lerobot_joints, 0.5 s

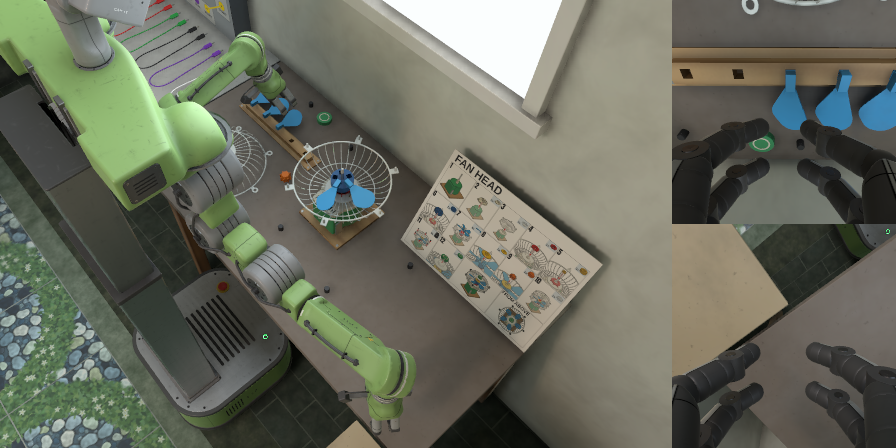R joints 85 -1 75 30 132 132 -9, 122 -669 99, 0 1 -100, 56 83 1, 36, tips 19 -26 147, 18 26 146, -18 26 147, -18 -26 147. L joints -8 -37 84 68 36 -115 -45, 502 144 123, 35 -1 -94, 2 100 -1, 24, tips 18 20 147, 18 -20 147, -18 -20 147, -18 20 147. Torso joints 724. Base. Camera -165 -854 1350, 35 40 -84, 75 -66 0
{"right_j1.pos": 85.1, "right_j2.pos": -0.8, "right_j3.pos": 74.8, "right_j4.pos": 30.3, "right_j5.pos": 131.8, "right_j6.pos": 132.1, "right_j7.pos": -9.3, "right_grip.pos": 28, "right_thumb_x.pos": 18.8, "right_thumb_y.pos": -26.2, "right_thumb_z.pos": 147.0, "right_index_x.pos": 18.4, "right_index_y.pos": 25.6, "right_index_z.pos": 146.3, "right_middle_x.pos": -18.4, "right_middle_y.pos": 25.9, "right_middle_z.pos": 146.7, "right_ring_x.pos": -18.4, "right_ring_y.pos": -26.0, "right_ring_z.pos": 146.6, "left_j1.pos": -8.3, "left_j2.pos": -37.4, "left_j3.pos": 83.7, "left_j4.pos": 68.0, "left_j5.pos": 36.2, "left_j6.pos": -115.2, "left_j7.pos": -45.1, "left_grip.pos": 19, "left_thumb_x.pos": 18.3, "left_thumb_y.pos": 20.2, "left_thumb_z.pos": 147.1, "left_index_x.pos": 18.4, "left_index_y.pos": -20.0, "left_index_z.pos": 146.9, "left_middle_x.pos": -18.4, "left_middle_y.pos": -19.7, "left_middle_z.pos": 146.6, "left_ring_x.pos": -18.4, "left_ring_y.pos": 19.6, "left_ring_z.pos": 146.7, "t1.pos": 724.0, "forward.pos": 0.0, "left.pos": 0.0, "turn_left.pos": 0.0}

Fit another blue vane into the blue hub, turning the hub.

{"right_j1.pos": 85.1, "right_j2.pos": -0.9, "right_j3.pos": 74.8, "right_j4.pos": 30.4, "right_j5.pos": 131.8, "right_j6.pos": 132.1, "right_j7.pos": -9.2, "right_grip.pos": 28, "right_thumb_x.pos": 18.8, "right_thumb_y.pos": -26.0, "right_thumb_z.pos": 147.0, "right_index_x.pos": 18.4, "right_index_y.pos": 25.5, "right_index_z.pos": 146.3, "right_middle_x.pos": -18.4, "right_middle_y.pos": 26.2, "right_middle_z.pos": 146.9, "right_ring_x.pos": -18.4, "right_ring_y.pos": -25.4, "right_ring_z.pos": 146.7, "left_j1.pos": -7.5, "left_j2.pos": -37.3, "left_j3.pos": 78.9, "left_j4.pos": 68.8, "left_j5.pos": 32.5, "left_j6.pos": -108.8, "left_j7.pos": -47.7, "left_grip.pos": 19, "left_thumb_x.pos": 18.3, "left_thumb_y.pos": 19.4, "left_thumb_z.pos": 147.1, "left_index_x.pos": 18.4, "left_index_y.pos": -20.7, "left_index_z.pos": 146.9, "left_middle_x.pos": -18.4, "left_middle_y.pos": -19.8, "left_middle_z.pos": 146.6, "left_ring_x.pos": -18.4, "left_ring_y.pos": 19.9, "left_ring_z.pos": 146.8, "t1.pos": 724.1, "forward.pos": -0.1, "left.pos": 0.0, "turn_left.pos": 0.0}
